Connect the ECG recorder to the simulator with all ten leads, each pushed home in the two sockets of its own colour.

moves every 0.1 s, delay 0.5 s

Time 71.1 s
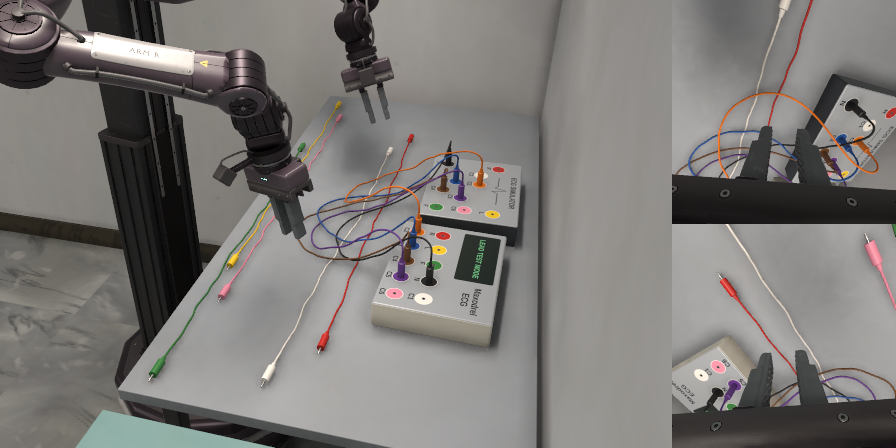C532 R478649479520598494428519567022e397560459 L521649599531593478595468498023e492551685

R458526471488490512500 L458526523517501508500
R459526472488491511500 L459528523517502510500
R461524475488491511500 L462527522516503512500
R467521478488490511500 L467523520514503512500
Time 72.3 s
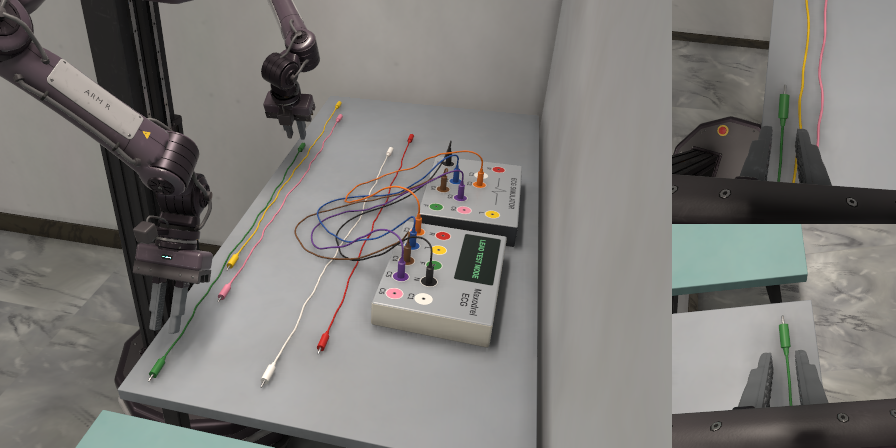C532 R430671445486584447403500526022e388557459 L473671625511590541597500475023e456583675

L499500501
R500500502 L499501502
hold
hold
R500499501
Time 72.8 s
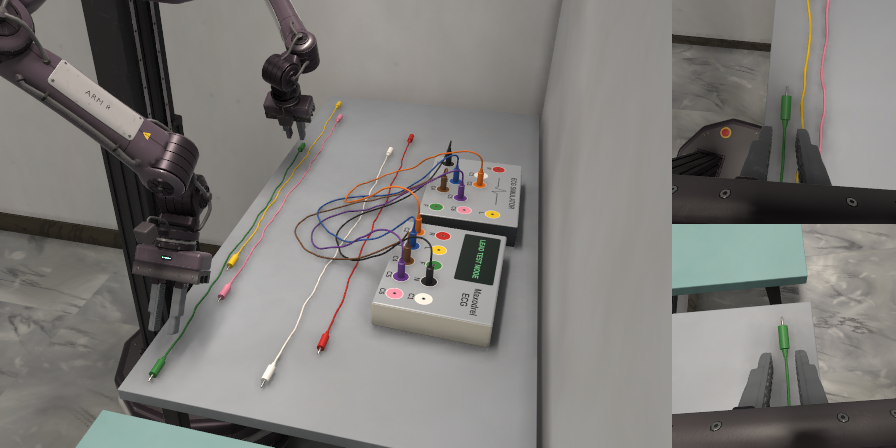C532 R430671445486583447403500526022e388557459 L473671625511590542597500475023e454584675

hold
R498502495496500501500 L502503506503500499500
R495508484490499502500 L505509516509499497500
R494515480487498503500e514513504 L505515519512499496500
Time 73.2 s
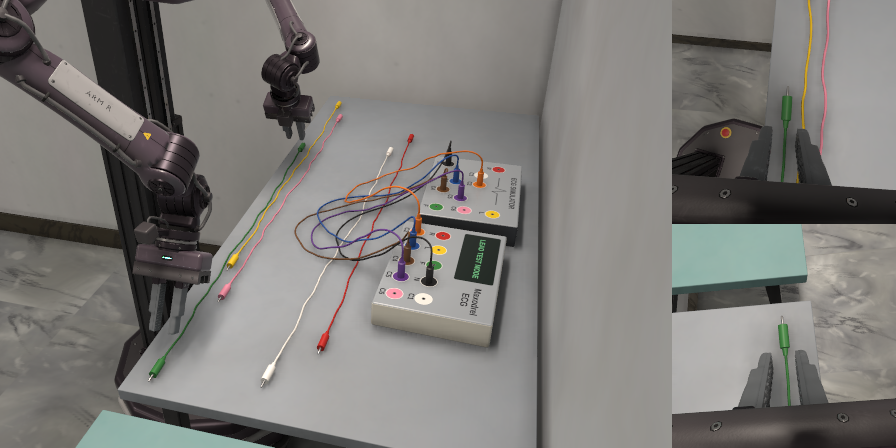C532 R430671446486583447403500526022e388557459 L473671626511590542597500475023e454584675

R495519484487499503500 L504520516512499497500
R498517491491499502500 L503518510508499498500
R499510498 L501511504
R499504500 L498505502501500500500
R498502501 L497502502
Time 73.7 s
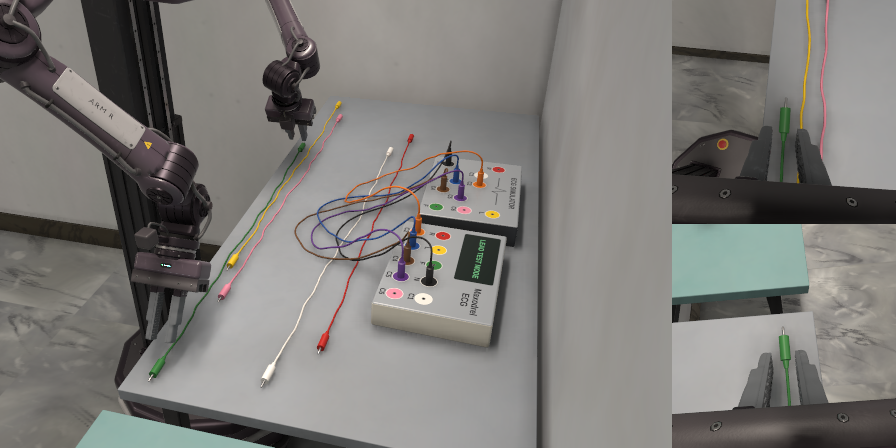C532 R429674441484578439403500525022e389559459 L475674630513586550597500476023e455584674

R499502501 L496503501
R500505501 L498506501
R500505501 L500506501
hold
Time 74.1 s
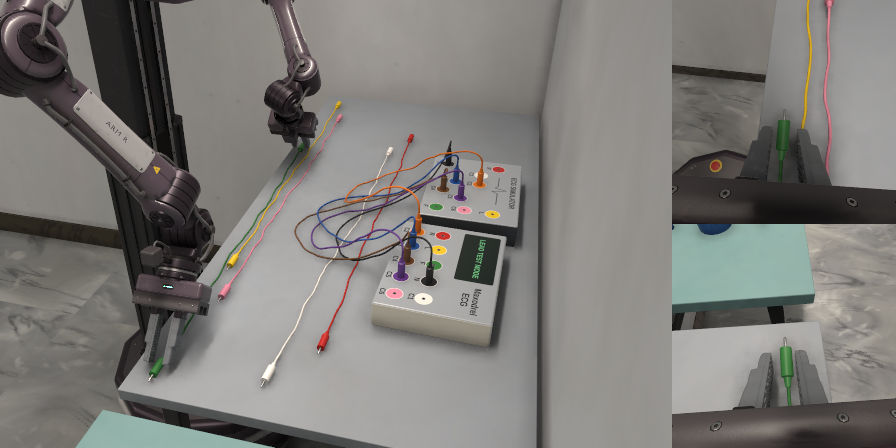C532 R429680437483571431403500523022e395565462 L476680633514580558597500476023e460588669

hold
R500501501500500500479 L499501501500500500478
hold
hold
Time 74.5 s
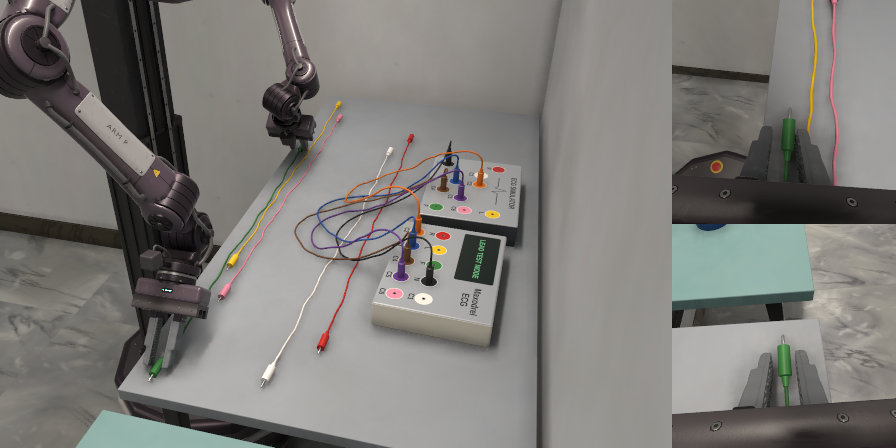C532 R428682437483571431403500523022e396566462 L475682633514580559597500476023e461588668

hold
hold
hold
hold
hold
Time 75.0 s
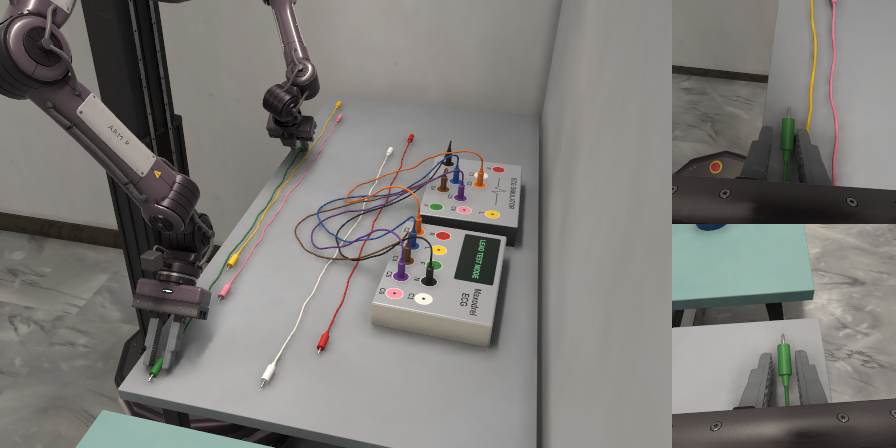C532 R428682437483570431403500523016e396566462 L475683633514580559597500476022e461588668

hold
Le502497504
hold
Le502496507
hold
R500500501 L500500501e502496507
R500492501 L500493501
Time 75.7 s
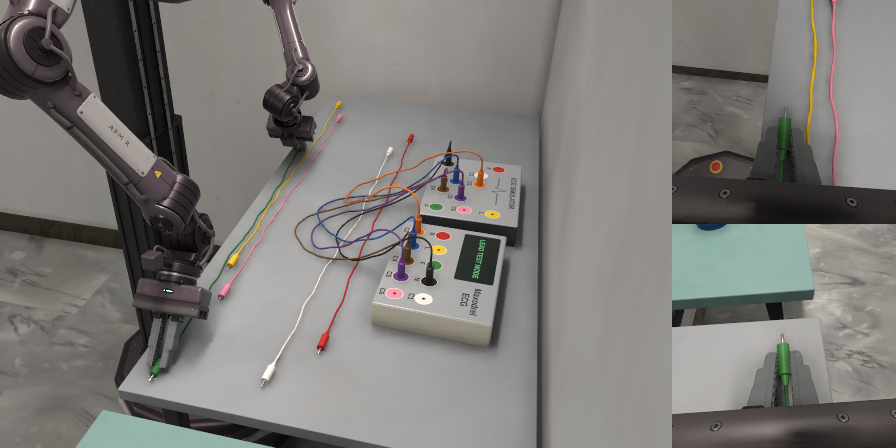C532 R428682437483570431403500524012e396566462 L475683633514580559597500476012e461588668

R502481502500500499500 L501482500499500500500
R510467507501498495500 L507470492494502498500
R520459514503496491500 L514461483489504497500
R531460519506495487500 L521462475483504496500
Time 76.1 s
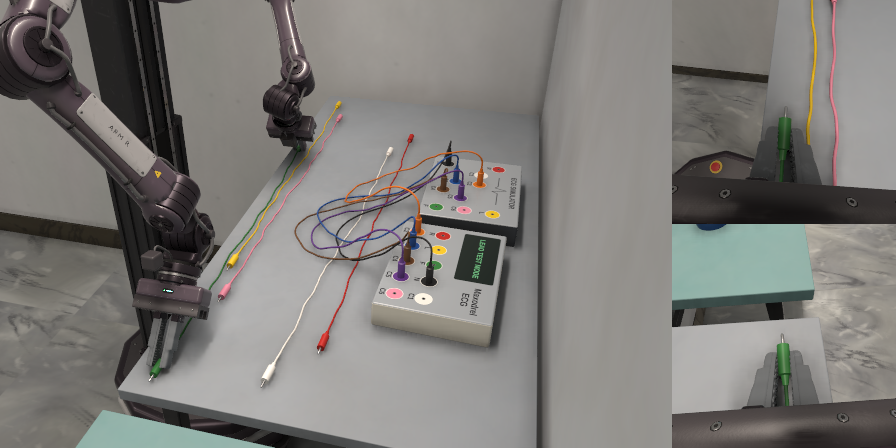C532 R428682437483570431403500524012e396566462 L475683633514580559597500476012e462587670

R539466522509495483500 L526468468479504496500
R543472525512498482500 L530474464477502496500
R546477526514500484500 L531477462476499497500
R547481526516502486500 L532480461479492497500
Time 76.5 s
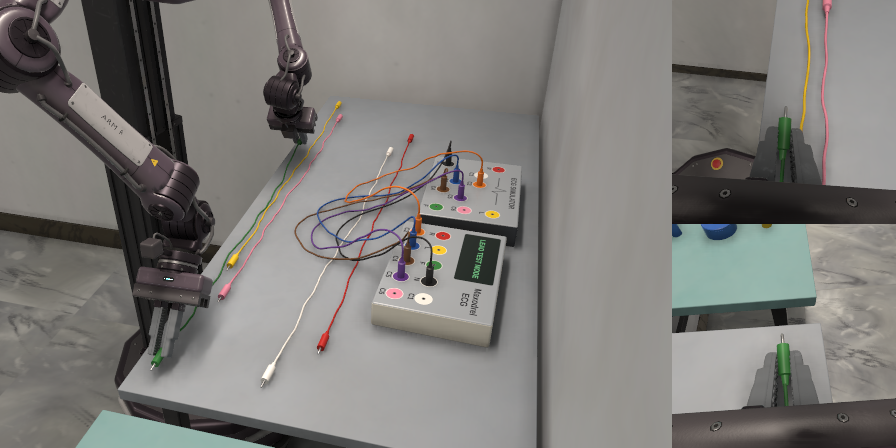C532 R431675439486572432403503522012e392561460 L476675631515582555597498475012e460583675

R547484527517505487500 L532484460484485497500
R547487528518507488500 L532487460491479496500
R547489527518508489500e520510500 L533489460495477495500
R549489527518509491500 L534489459495477494500
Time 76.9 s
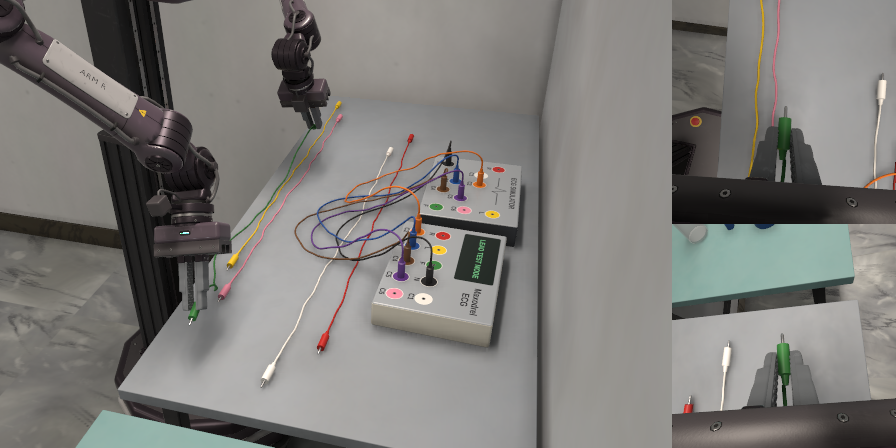C532 R446660448508581441404523519012e387550456 L487661618523593528595485473012e461576682

R549488528518509492500 L534490460493478492500
R549488528518510491500 L533490461490480491500
R548489528518511491500 L532490461486483490500
R549490526517511492500 L531490460481487491500
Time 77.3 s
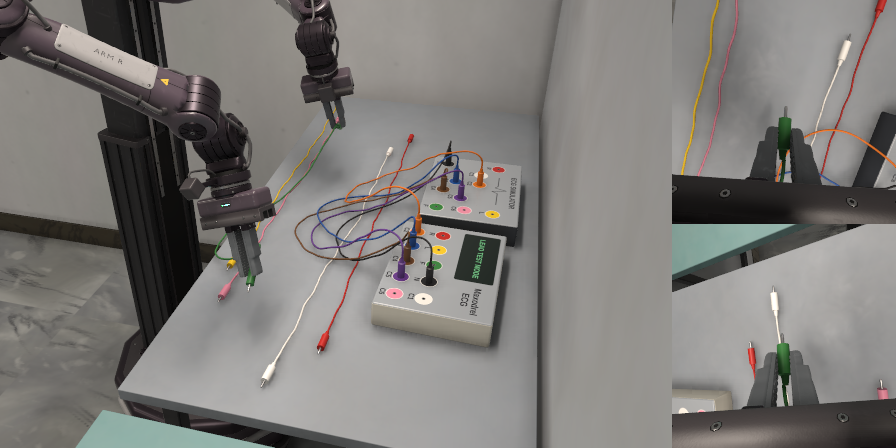C532 R467652460522590462412535532012e390551456 L501654601524597510597476498012e450585672

R551492523517511492500 L532490460479491491500
R552493521517511492500 L533491460477493492500
R553494518517511491500 L533493460476495492500e517496494
R553497518517511491500 L533495460476497493500e512499492
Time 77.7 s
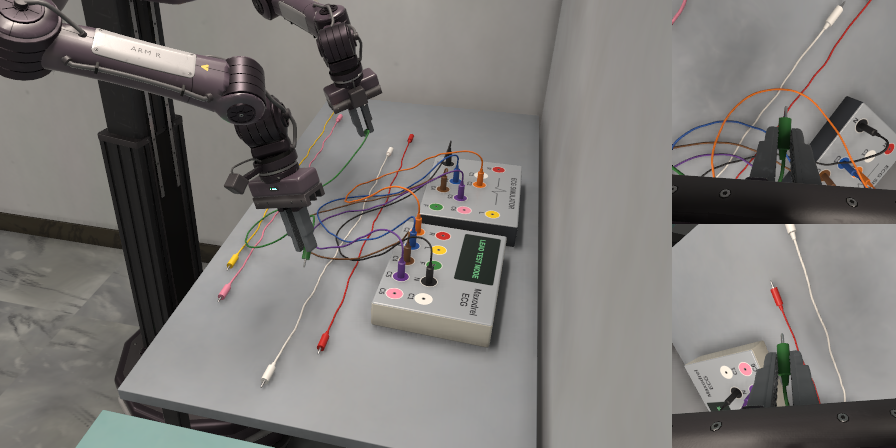C532 R489648471531594484423535554012e400557457 L517649582531595510589468532012e462594658

R552501517517511491500 L532497460476499493500
R546508515517510490500 L528506464475500494500
R537516512517508489500 L523516471475500495500
R523519508514504490500 L514519482478500496500
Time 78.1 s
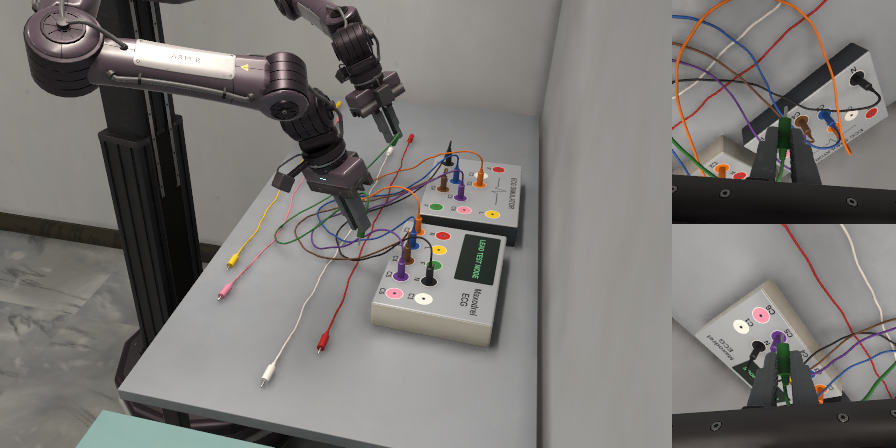C532 R512645481540591502438526574012e412564461 L531645564543589488577470556012e475592654

R512517504511501491500 L505516492482501497500
R504509501507500494500 L500510498489501498500
R499503501
hold
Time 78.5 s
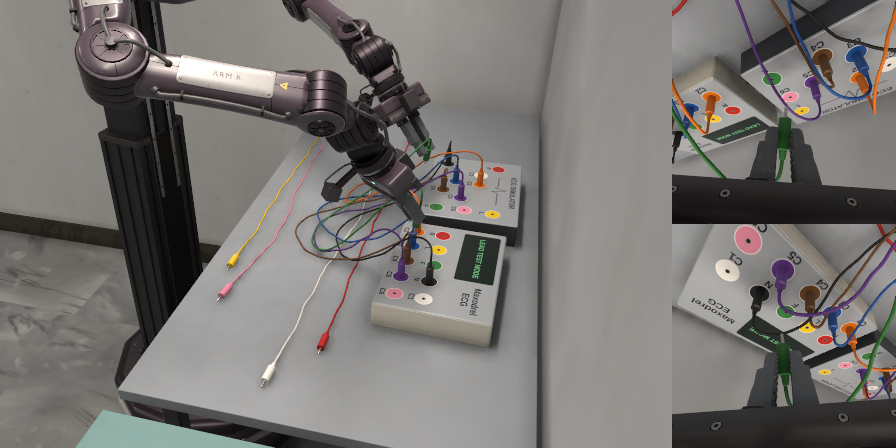C532 R535646488554582518454511588012e424572469 L546645546552575460573486567012e479592650

hold
hold
hold
hold
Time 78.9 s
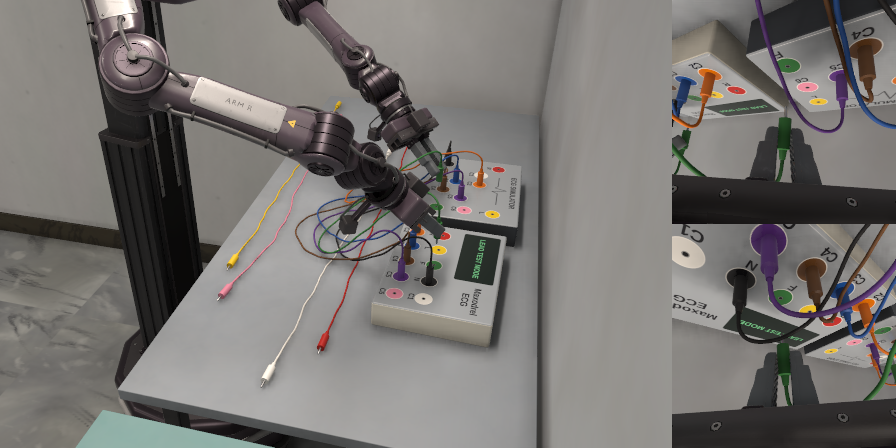C532 R542653490564571530458500591012e427576474 L550652541555560442573500568012e476594649

hold
hold
R498509500 L498509501
R498519500 L498519502
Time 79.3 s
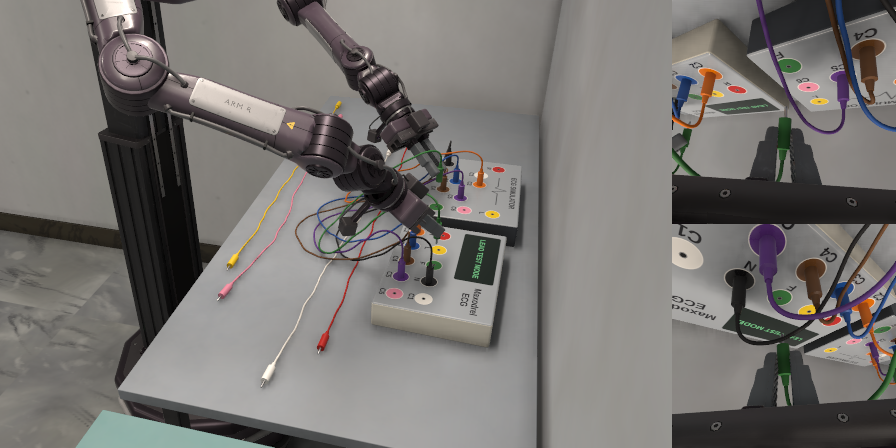C532 R542653490564571530458500591012e427577474 L550652541555560442573500568012e476594649

R499522501 L498522501
R500518501 L499519500
R499514500 L499515501
R498510500 L499510501
R498507500 L499507501
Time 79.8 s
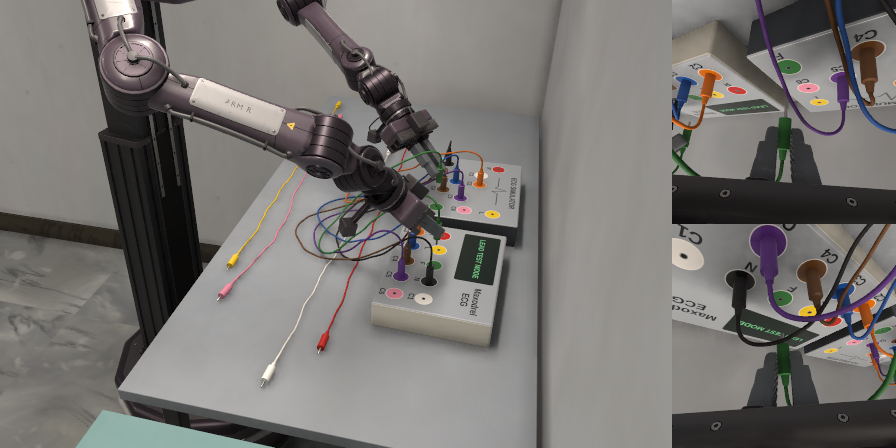C532 R542654490564571530458500591012e427577475 L550654541554560441573500568012e476594648

R499505501 L499505501
R499503500 L499503501
hold
hold
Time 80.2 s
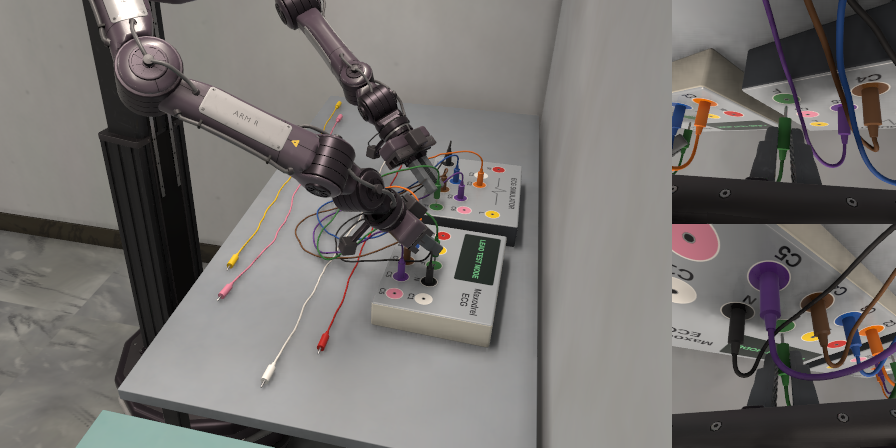C532 R542663490564571530458500591012e431579479 L550662541555560441573500568012e475595645

R499502500 L498503501
R498507500499500501500 L498508502501500501500
R498512499 L498513502
R497514499499500502500 L497515502502500502500
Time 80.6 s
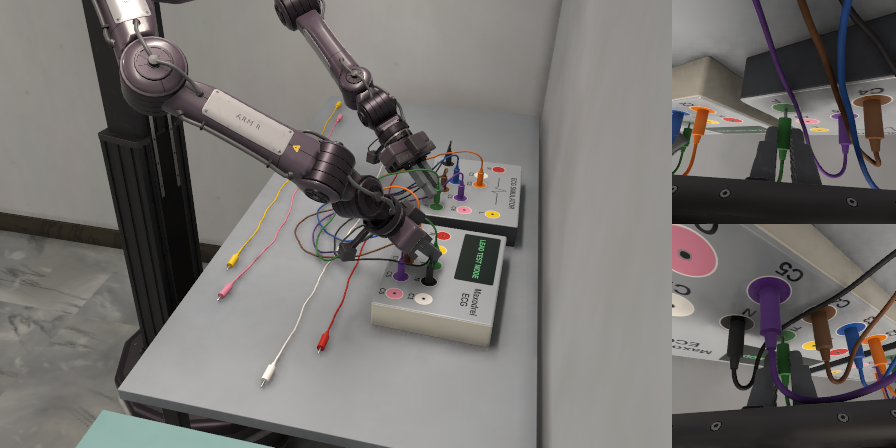C532 R542665490564570530458500591012e432579480 L550664541555559441573500568012e475596644

R496514499 L497515503
R496516499 L497517503
R496515499499500504500 L497517503504500503500
R495514499 L496515504
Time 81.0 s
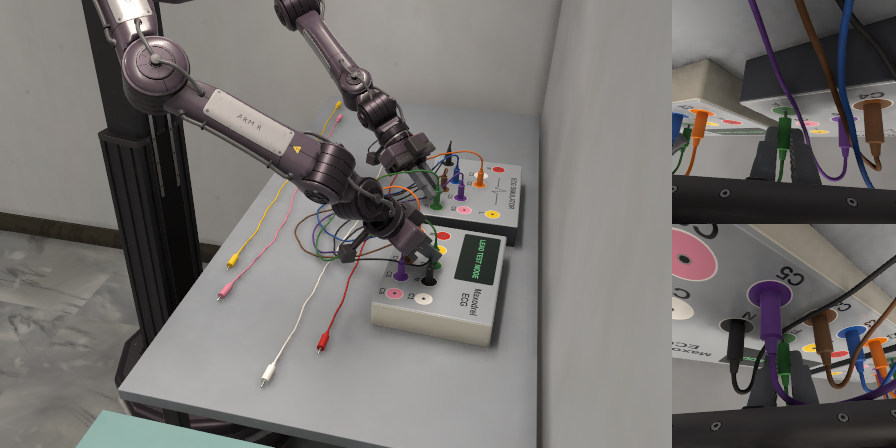C532 R542666490564570530457501590012e433579480 L550666541555559441573500568012e475596643

R495515498
L496516504504501504500
hold
hold
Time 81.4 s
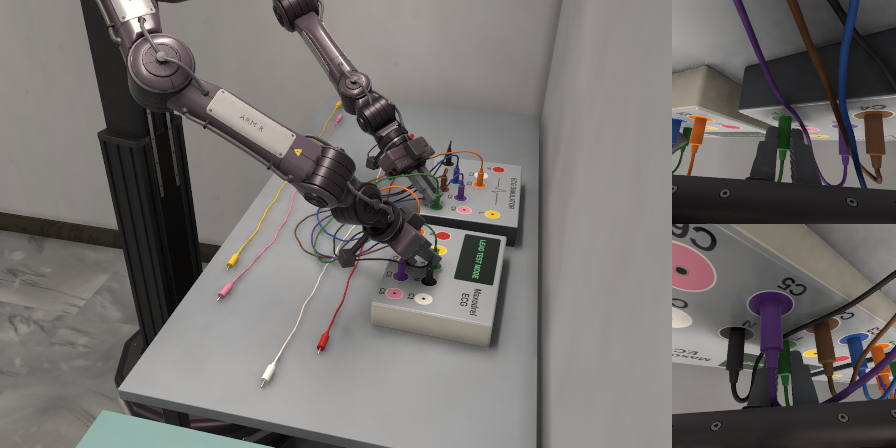C532 R542668490565570530457501590012e435579482 L550667541556558441573500569012e475596641

R496506499499501503500 L497508503503500502500
R497499500500501502500 L498502501502500502500
R498498500500500501500 L498500501
L498500501501500500500
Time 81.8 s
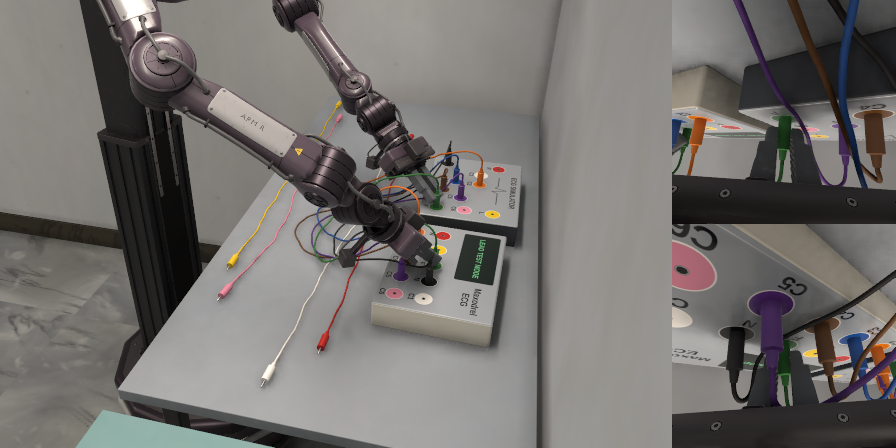C532 R542668490565570530457501590012e436579483 L550667541555559441573500568012e475596641

hold
hold
R498498500500500500511 L498500501500500500511
hold
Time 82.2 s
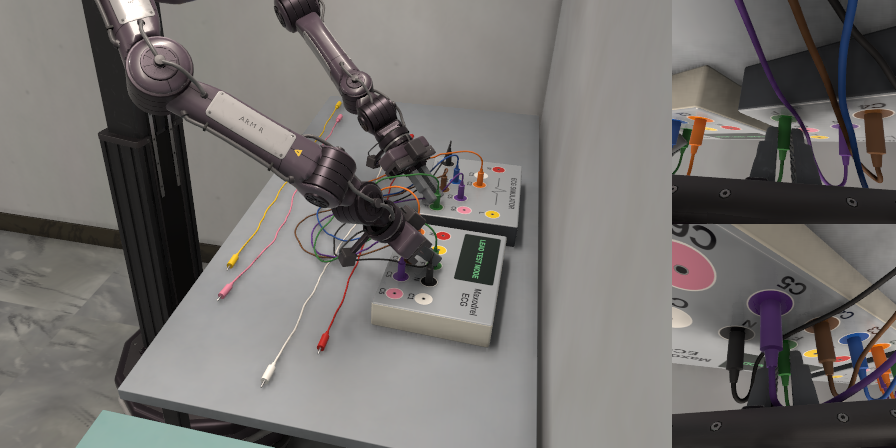C532 R542668490564571530457500590012e434580481 L550667541555560441573500568012e475596642

hold
hold
hold
hold
R499498501 L500497502
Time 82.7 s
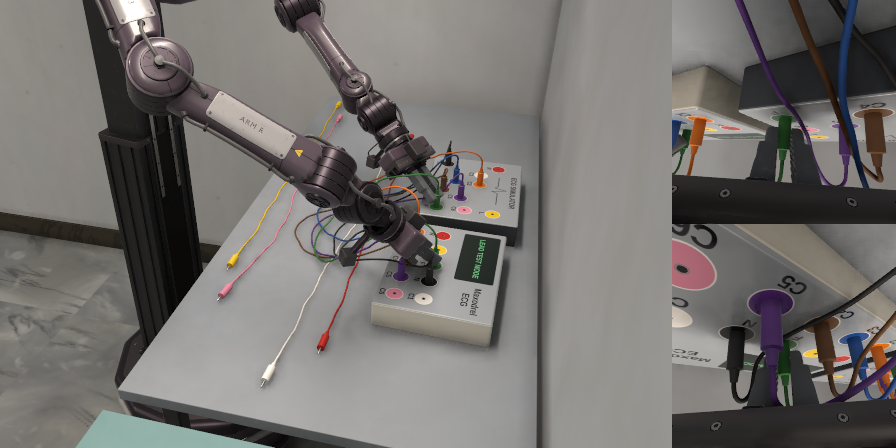C532 R542668490564571530457500590012e433580481 L550667541555560442573500569012e475596642

R497492500 L498489504
R493484498499500500500 L494479507500501501500
R489473497496497499500 L489465514503504502500
R485466496491493498500 L484457522506507503500
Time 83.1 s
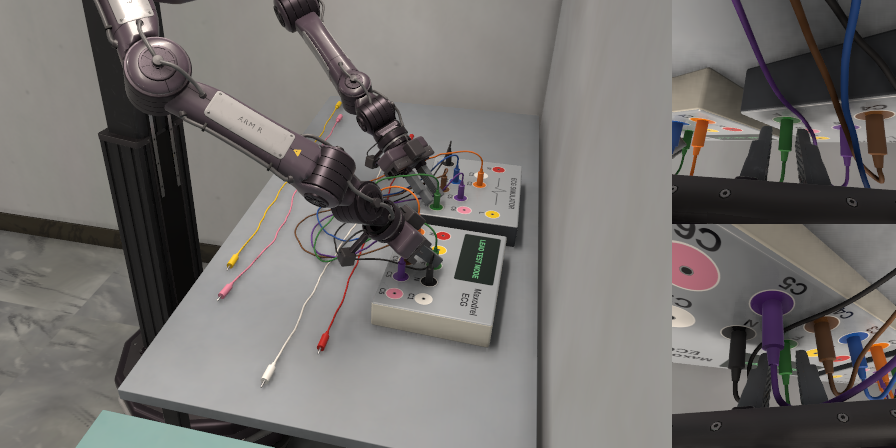C532 R542667490564571530457500590023e433579481 L549667541555560442573500568023e474596642

R479465496487490498500 L481461533510509504500
R474470497484489498500 L479474544513511505500
R469478499482490497500 L480488551515511505500
R464486502481490497500 L480499553516510504500
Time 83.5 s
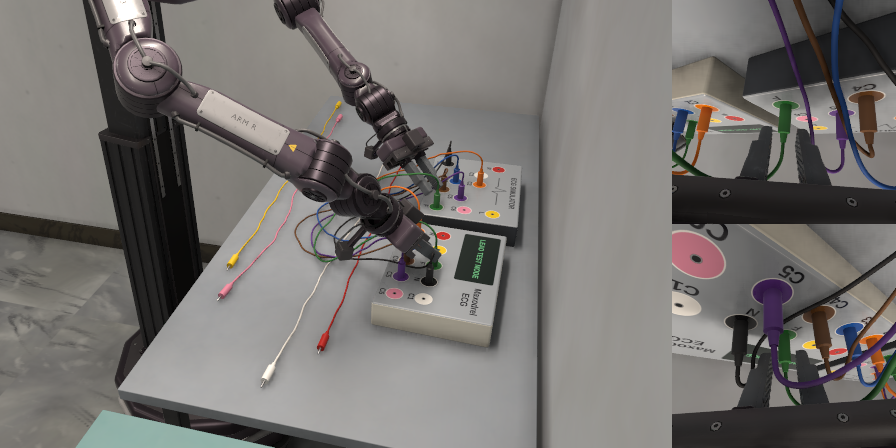C532 R540663489564571530457501590023e430579479 L548661543553561442574500567023e474595646

R461494503480492499500 L480503554517510503500e509472529
R460500503480494499500 L479504555518509503500e509471526
R459504505480495500500 L480505556518508503500
R460504505479496501500 L480505555518508503500
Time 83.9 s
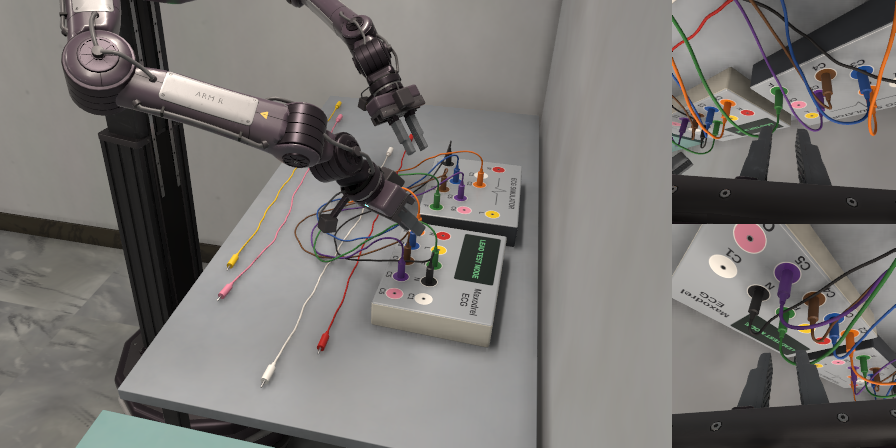C532 R531649487562575523445521581023e417574468 L540647559541573446583495556023e475587664

R460504505479497502500 L480505555518507503500
R460504504479499503500 L480504555518507503500
R460504504480500505500e491496499 L480504555519507503500
R460505504481501508500 L479505555519506502500
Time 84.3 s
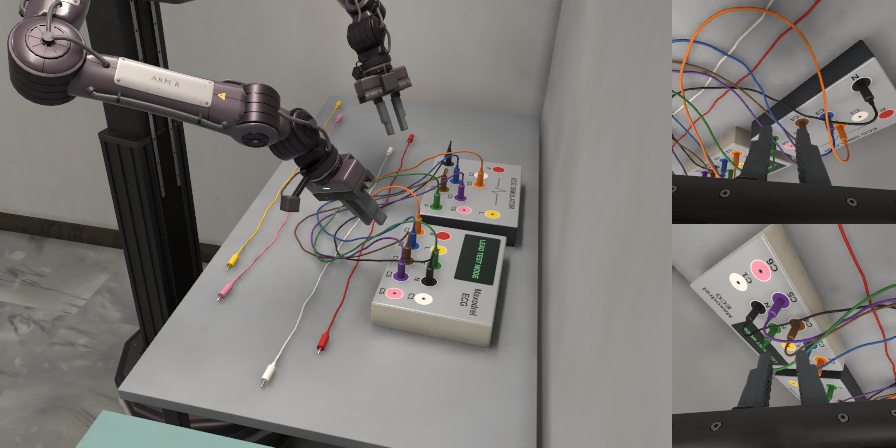C532 R513647488562578507437545564023e402568463 L531648582531587461590486541023e478574678

R460507503482502510500 L480506555518506502500
R460509504483503512500 L480507555518506503500
R461511504485503515500 L480510554518506504500
R463514504487503517500 L480514553518506504500
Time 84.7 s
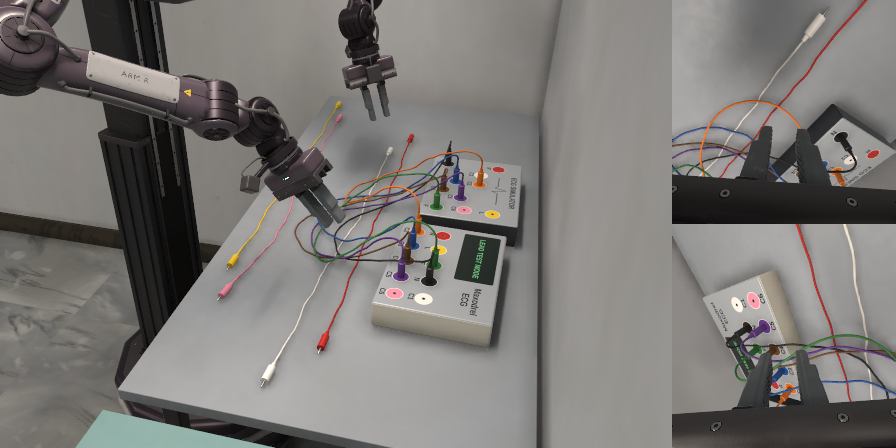C532 R496649490559579484433559545023e393564461 L523649606524595483595480526023e480562687

R464519503489503518500 L480518551518507504500
R466521503492503519500 L481522550518507504500
R467523503494502520500 L481524548518508505500
R467524503496501521500 L481525547517508505500
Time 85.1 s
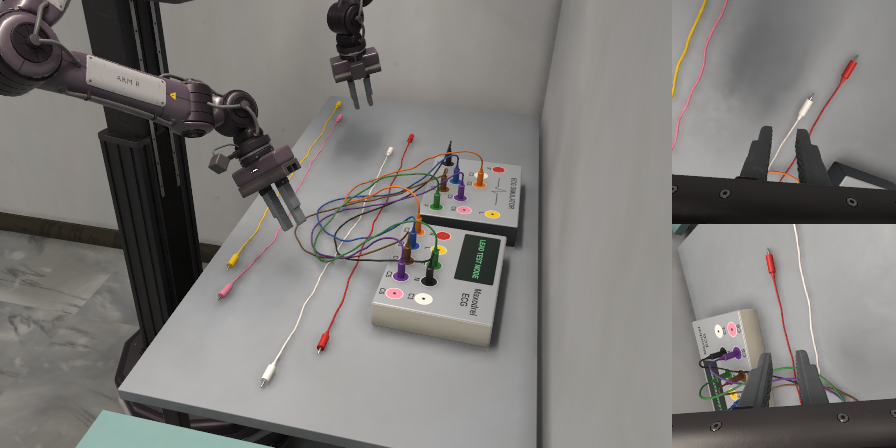C532 R478652492544581461424557531023e393565462 L514652630521598507597479512023e482550691

R470523503498500521500 L483523542515509506500
R474520502500500520500 L485519537514510506500
R482514501501500517500 L490514527511509505500
R488509501501500513500 L493509517508508505500
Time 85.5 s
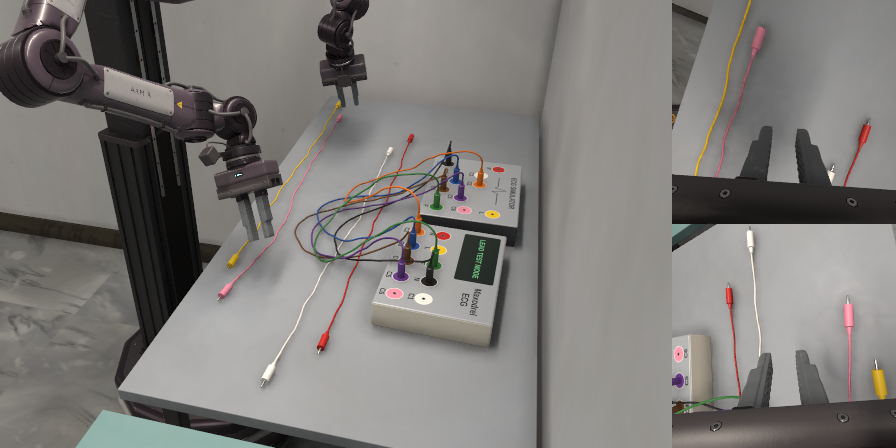C532 R463660493519583448411538527023e397571465 L506661652516593532599484496023e481549692

R494505500500500507500 L496504507
R497501499500500502500
L499499500
R499500500
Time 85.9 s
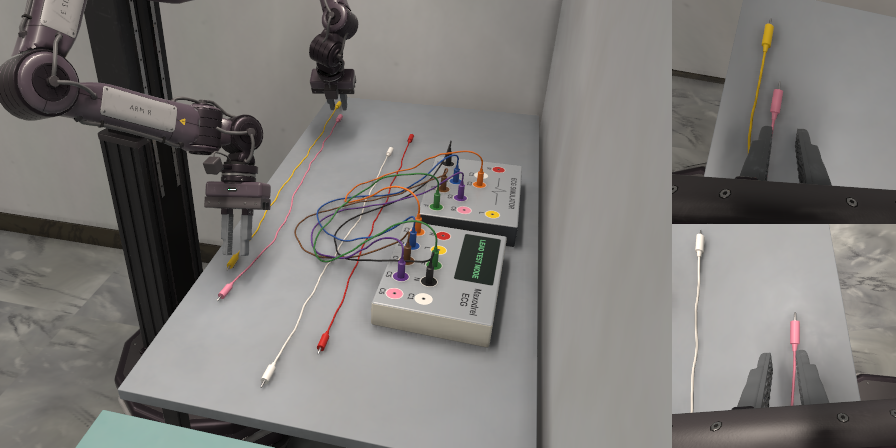C532 R451670494493584446404509527023e391581476 L499670670514586550598496479023e479554691

hold
hold
L499499499
R499500499
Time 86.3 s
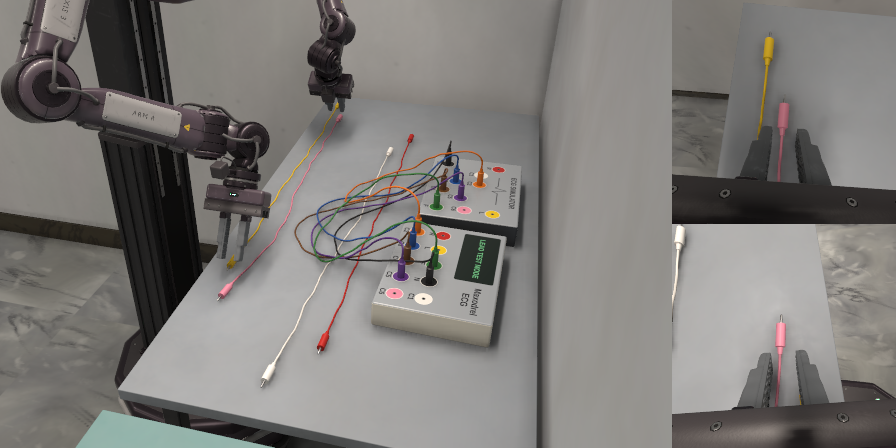C532 R449671494485583446404500526023e389585481 L499672673514584553597500474023e478556691

L498499499
hold
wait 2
R497506488494504502500 L502505510507500498500
R496512477488507504500 L504512518513500496500
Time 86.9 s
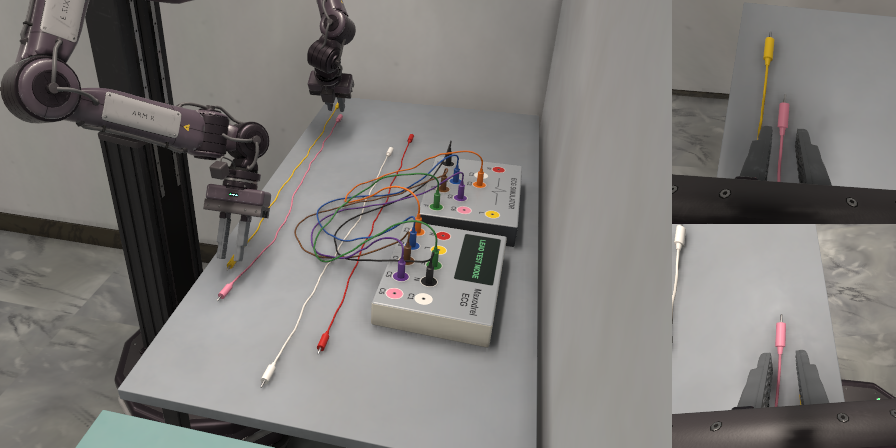C532 R449672494485583446404500526023e389585481 L499672673514584553597500474023e478556691

R496517478488508504500 L503516516514500496500
R497519486490506504500 L503516511511500497500
R497518493494503502500 L500515505506501498500
R498514498498501500500 L499513502
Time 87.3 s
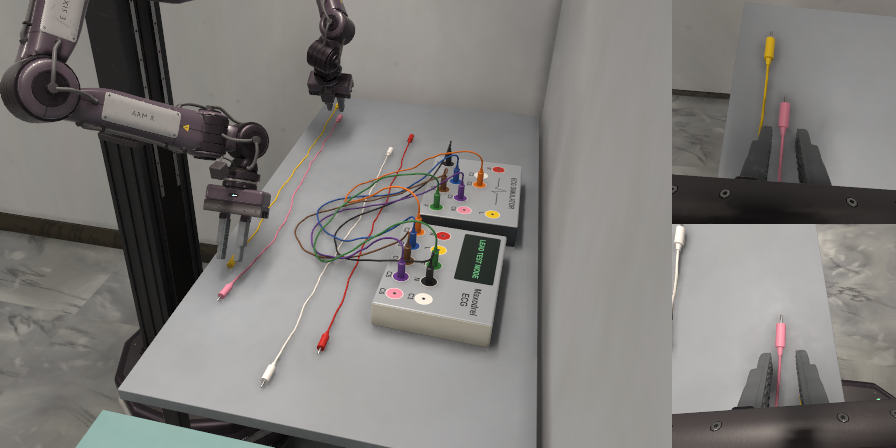C532 R449672494485583446404500527023e389585481 L499672673514583554597500474023e478556691

R498508500 L499508500
hold
R499502500
R499502500501500500478 L499500499500500500478
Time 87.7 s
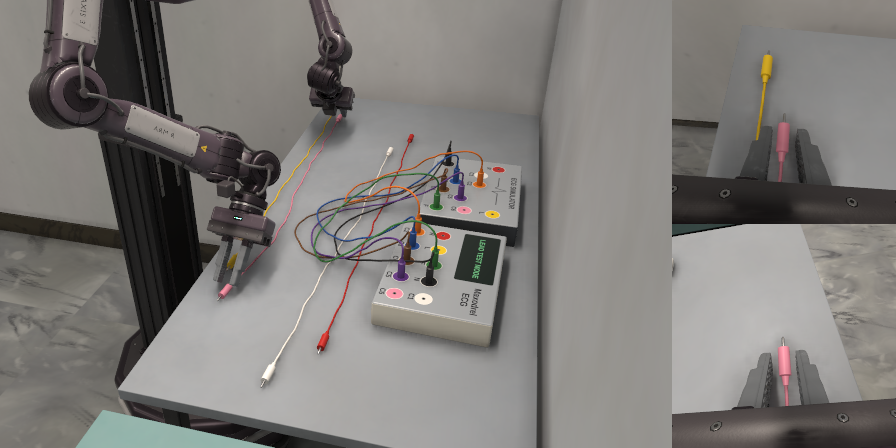C532 R448680486474571435407500537023e398588484 L500680680518571568597500474023e476566686

hold
hold
hold
hold
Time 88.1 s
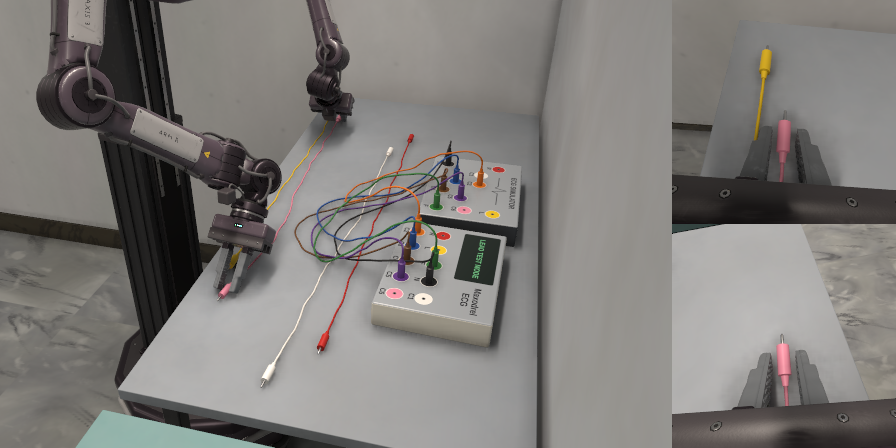C532 R448682485474570434407500537023e400590485 L500682680519570569596500474022e477568684

hold
hold
hold
R499495500 L499490499
